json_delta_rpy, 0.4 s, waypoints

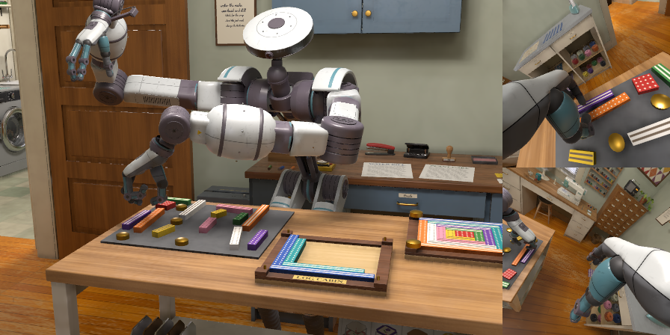R 632 -406 1258, 0 0 -100, 100 0 0, 119, tips 21 -14 152, 30 130 154, 6 130 155. L 813 -89 921, -2 6 -100, -25 97 6, 11, tips 24 -36 134, 26 -81 136, 9 -54 93. Base. Camera 2043 883 1383, -86 -45 -23, -46 89 -1

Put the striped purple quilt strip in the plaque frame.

{"right": {"position": {"x": 0.2, "y": 0.1, "z": 0.1}, "rotation": {"roll": 0.1, "pitch": 0.0, "yaw": 0.0}, "thumb": {"thumb_x": -0.1, "thumb_y": 0.0, "thumb_z": 0.0}}, "left": {"position": {"x": -4.5, "y": -42.7, "z": -25.1}, "rotation": {"roll": 0.5, "pitch": -0.1, "yaw": 0.0}, "thumb": {"thumb_x": 0.0, "thumb_y": 0.5, "thumb_z": 0.0}, "index": {"index_x": -0.3, "index_y": 0.0, "index_z": -0.1}, "middle": {"middle_x": 0.0, "middle_y": 0.0, "middle_z": -0.5}}}
